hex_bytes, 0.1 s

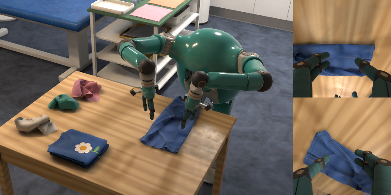R 42 1094 1547, 8 100 -4, -23 5 97, 59, tips 0 -39 146, 12 37 146, -12 37 147. L 208 1097 1488, -15 98 9, -45 1 -89, 59, tips 0 39 145, 12 -38 146, -12 -37 146. Base. Camera 1978, 1 55 84, 100 -2 0

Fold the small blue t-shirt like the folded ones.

80080080080080080087880080080080080080080080080080080080080080080086E8008008008008008008008008006DC7FF7FF
